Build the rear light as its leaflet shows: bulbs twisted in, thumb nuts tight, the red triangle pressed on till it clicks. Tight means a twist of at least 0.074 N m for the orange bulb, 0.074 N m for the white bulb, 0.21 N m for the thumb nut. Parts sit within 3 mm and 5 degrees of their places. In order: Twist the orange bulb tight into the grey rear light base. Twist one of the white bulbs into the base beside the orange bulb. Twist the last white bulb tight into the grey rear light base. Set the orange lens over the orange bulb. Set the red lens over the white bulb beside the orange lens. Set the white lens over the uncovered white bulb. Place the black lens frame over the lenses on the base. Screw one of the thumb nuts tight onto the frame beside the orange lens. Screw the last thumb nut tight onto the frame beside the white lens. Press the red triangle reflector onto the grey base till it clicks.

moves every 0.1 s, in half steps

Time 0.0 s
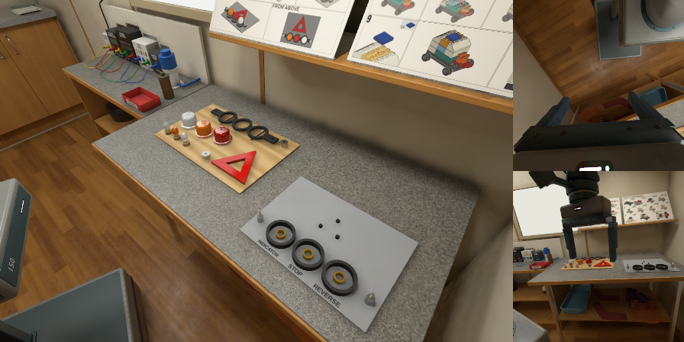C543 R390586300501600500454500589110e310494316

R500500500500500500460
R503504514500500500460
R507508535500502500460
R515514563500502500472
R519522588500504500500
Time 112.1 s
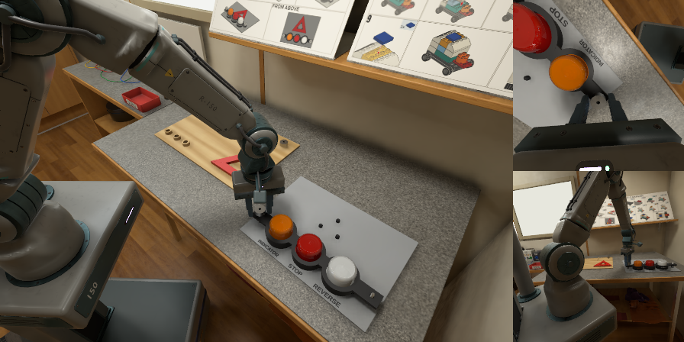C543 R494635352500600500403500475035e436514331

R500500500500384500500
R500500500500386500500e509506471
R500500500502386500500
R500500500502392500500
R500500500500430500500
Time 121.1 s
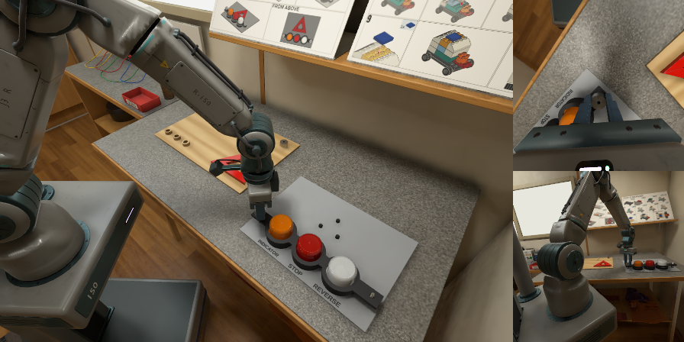C543 R495635352500600501501499600025e433514347

R498498498498610500500
R498498498498612502500
R498498498498612502500
R498498498498612500500
R498498498498610500500
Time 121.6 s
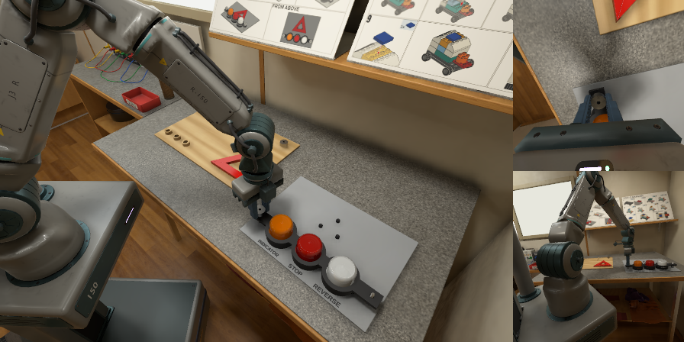C543 R495635352500600501585499553025e431516356

R498498498498610502500
R498498498498612502500e492516547
R498498498498612500500
R498496498498608500500
R498496498498590502500
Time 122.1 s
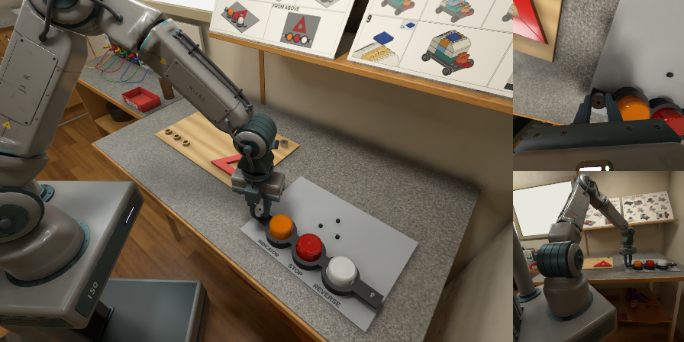C543 R495635352500600501594500467025e429520366

R498496498498568502500
R498496498498538500500
R498496498500516500500
hold
hold
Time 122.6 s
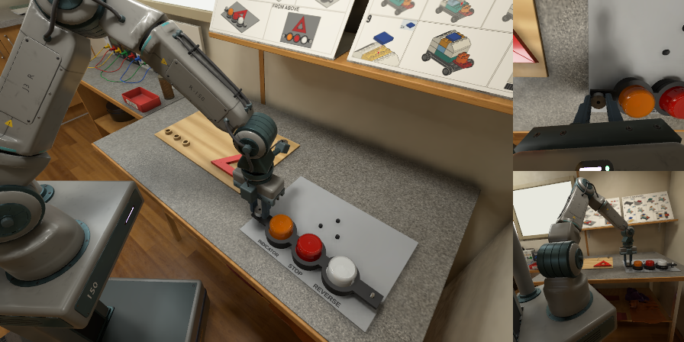C543 R495635352500600500580500440026e428521370

R498496498500502500517
hold
R500500500
hold
hold
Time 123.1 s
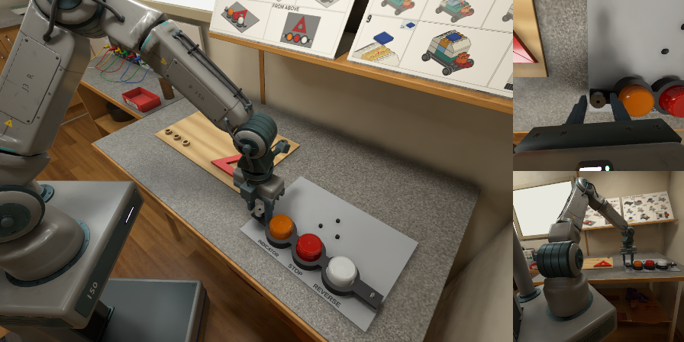C543 R495635352500600500580500439043e428521370

hold
R500482504500496500500
R501466510500490500500
R504468520502478498500
R510484529502468496500
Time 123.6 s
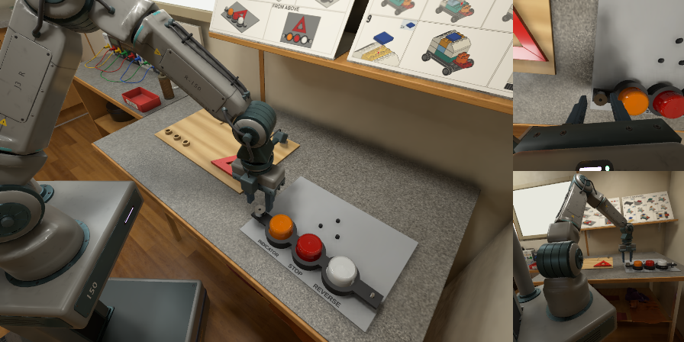C543 R495630355501600501586500448043e426519369

R511496535502464496500
R511498537503462494500
R509500537503462494500
R509502535503462494500
R511502535503462494500
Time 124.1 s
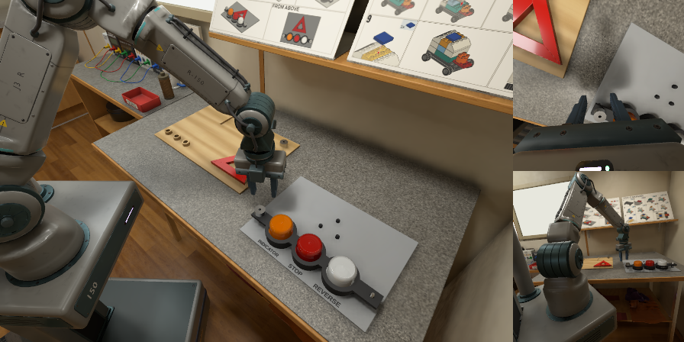C543 R498630365505600504598496480043e425518368

R511502535501462494500
R509502537501462494500
R509504537501462494500
R509502535501462494500
R509502535501462494500
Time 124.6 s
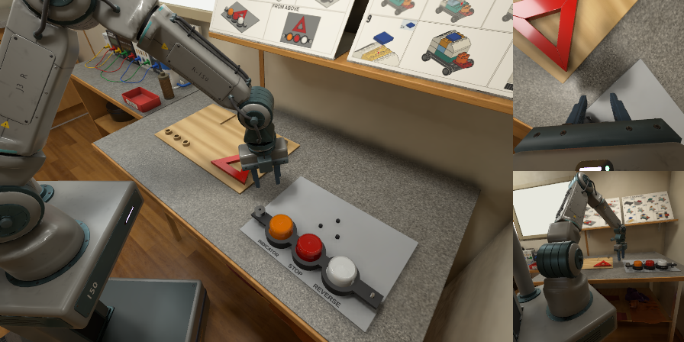C543 R500630374509599506598490515043e426518367

R509502537501462494500
R509502535499462494500e503506506
R511502535499462494500e501506506
R511502537499462492500e504506502
R509502535501462492500e504504500
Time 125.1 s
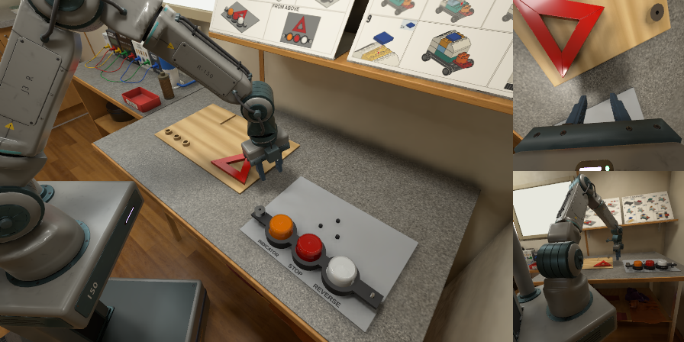C543 R503631384512599509587485547043e427519368

R509502535499462492500e506504501
R509502537499462492500e506504501
R511502537499462492500
R509502535499464492500
R509502535497464492500
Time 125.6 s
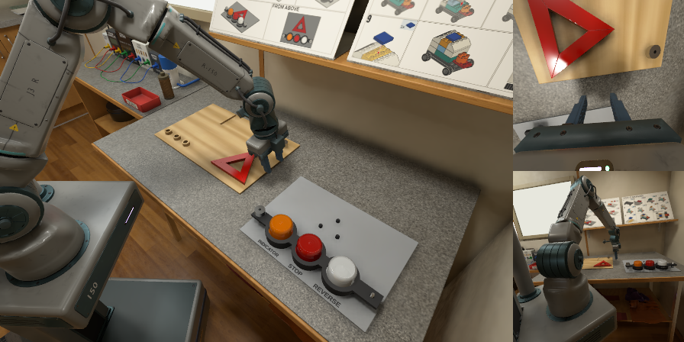C543 R505631393516598512564480574043e428520368

R509502535497462492500
R511502537497462492500
R511502535497462490500
R509502535497464490500
R509500535497464490500
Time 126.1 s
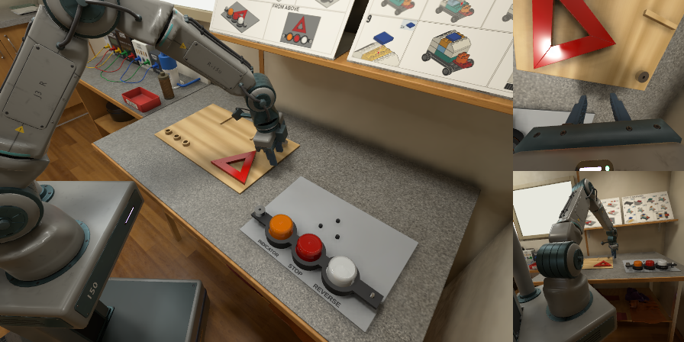C543 R508632402520597515534479592043e430522369

R509502537495464492500
R509502537495462490500
R509502537495462490500
R511502535495464490500
R511502535495464490500
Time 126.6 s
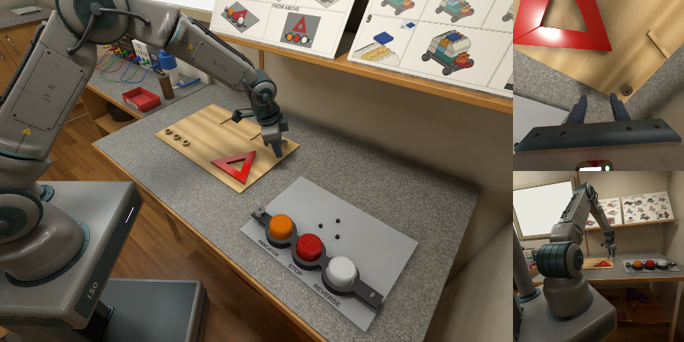C543 R510632411523596517503482598043e432525370

R509502535495464490500
R509502535495464490500
R509502535493464489500
R509502537493464487500
R509502537493464487500
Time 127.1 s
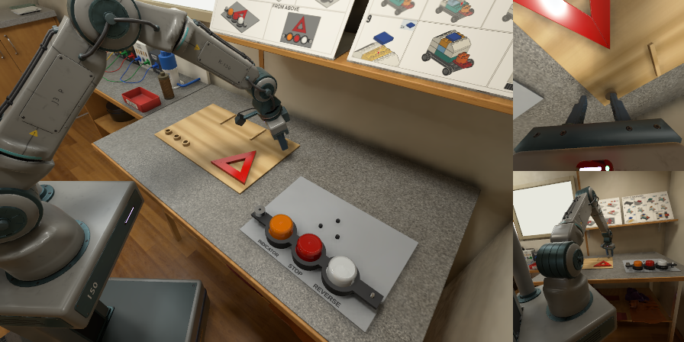C543 R512633420527594520470489595043e434528372

R509502537493464487500
R509502533493466489500
R507500531493470489500
R506500523495478492500
R505500516498484496500
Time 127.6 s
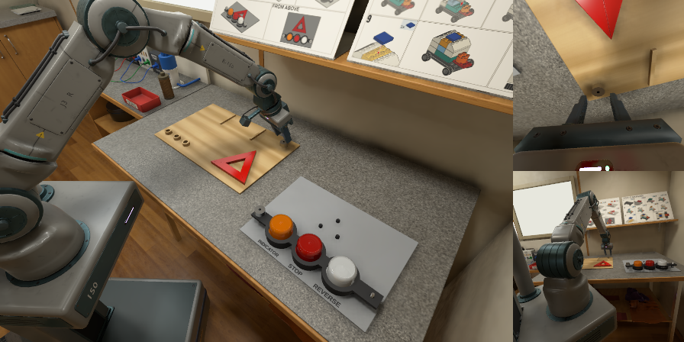C543 R514633429530593522443499582043e436531374

R501500506500492498500
hold
hold
hold
hold
R500516498498500500500
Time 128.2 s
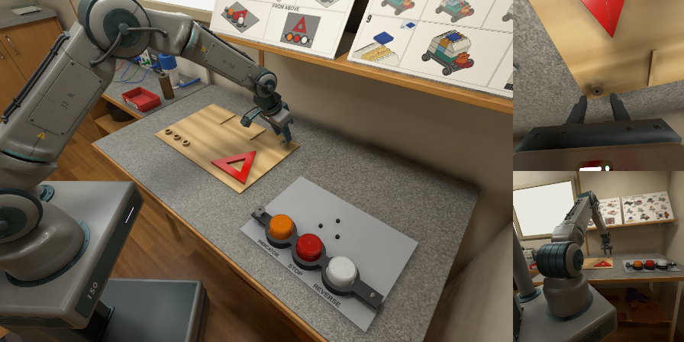C543 R515633430530593523441499581043e437532374

R500532496
R500536496
R500526498
R498514500
R498506500
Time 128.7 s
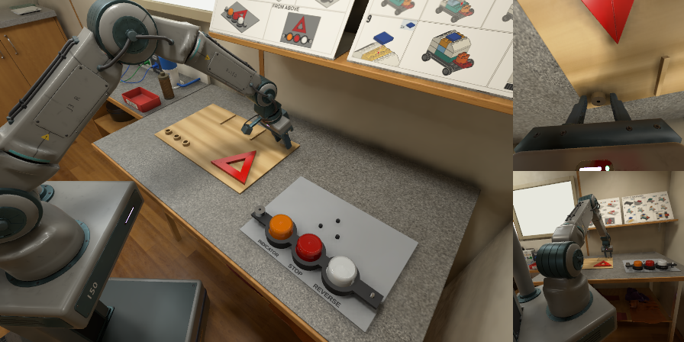C543 R515640429530593522441500581043e438535375

hold
hold
hold
R500500500500500500481
hold
hold
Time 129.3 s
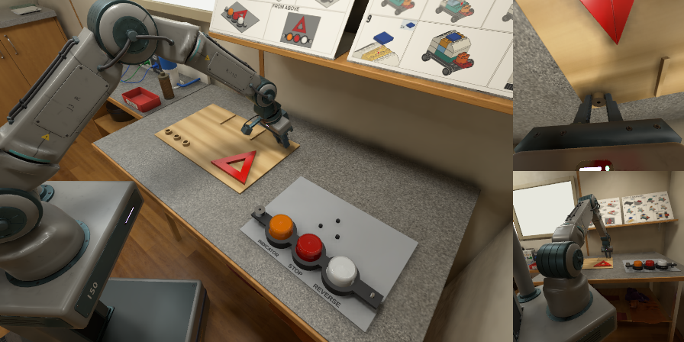C543 R515640429530593522441500581025e438535375

R500500500500500500497
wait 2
R503484486
R509468469
R517460437
R524466412500498500500
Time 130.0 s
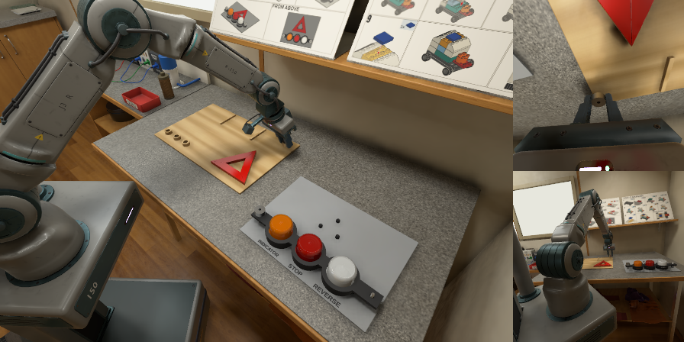C543 R517634420530593522441501581025e438531370

R527472396
R527474394500496500500
R527476396
R527476396500498502500
R527478394500498502500
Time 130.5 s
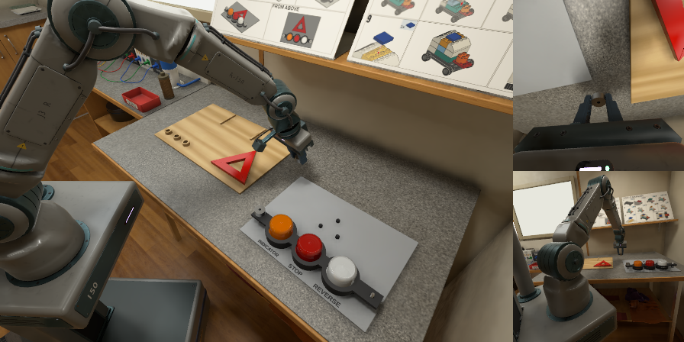C543 R524628393529593522439500579025e442523351

R527480394
R527484394502498500500e508490434
R527486394502496500500
R527488392
R529490392500498500500
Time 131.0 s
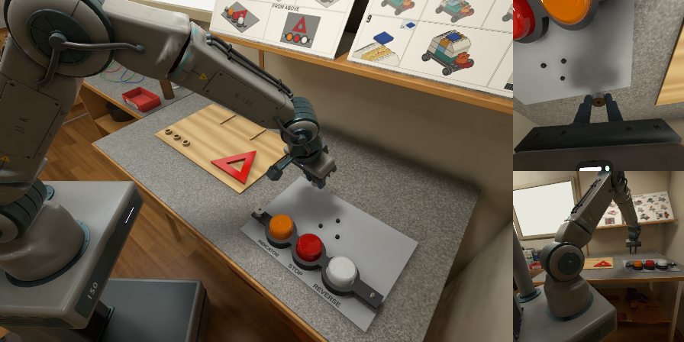C543 R532624365529593524437500578025e444521333

R527490394500498500500
R527492394500498500500
R529494392500498500500
R529496392500498500500
R529496392500496500500
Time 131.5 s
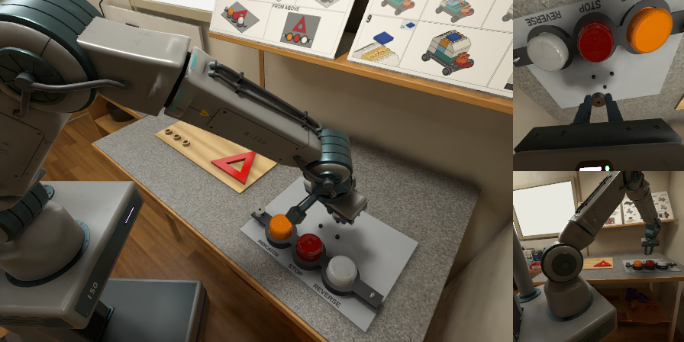C543 R539623337528593524435500576025e447524317

R527496392
R527498392
R527500394500498498500
R527500400
R524500410500498500500
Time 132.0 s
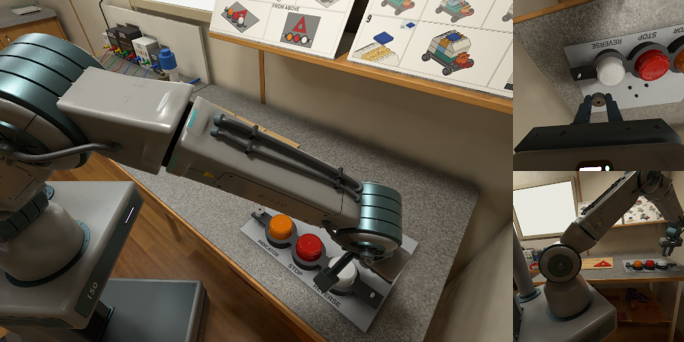C543 R546622309528593525434500575025e450531303

R518500433
R512500457
R506498480
hold
hold
hold
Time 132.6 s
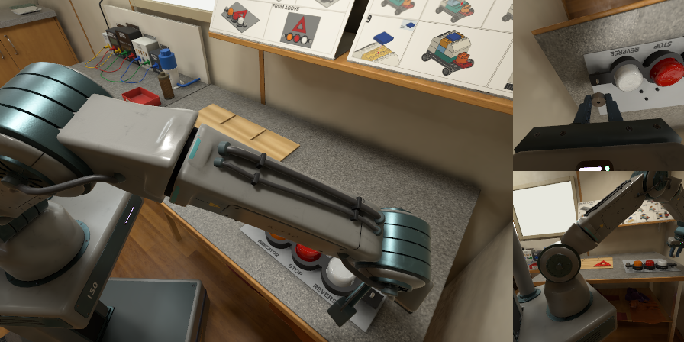C543 R549622301528593525433500575025e452535298

hold
R500500500
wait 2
R498520498500498500500
R498538498
R498544498
R498534500
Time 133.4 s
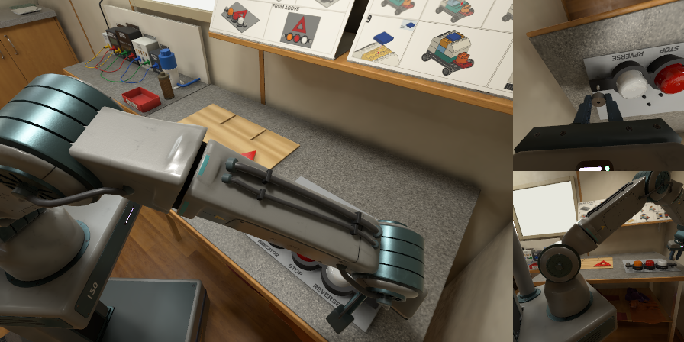C543 R548628301527593525433500574025e453538297

R498526500
R500520500
hold
hold
R500502500
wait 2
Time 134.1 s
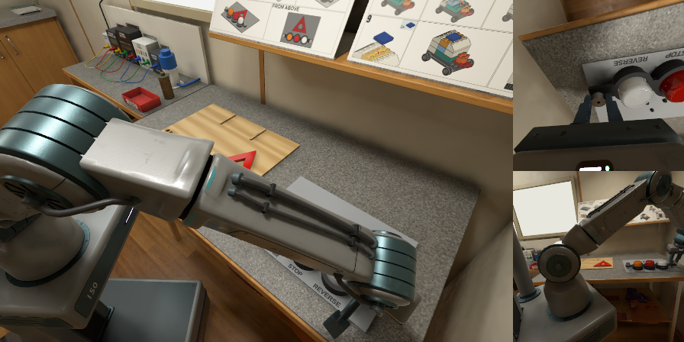C543 R548632301528593525433500574025e454540296

R500502500500500500512
hold
hold
hold
R500500502498500504500
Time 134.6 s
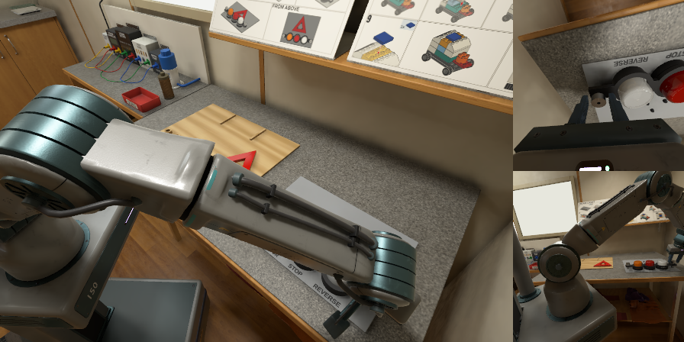C543 R548633301527593525433500574037e454540296

R500502500491500509500
R502504500485500517500
R500504500478502522500
R500504500476502526500
R500504500476500526500
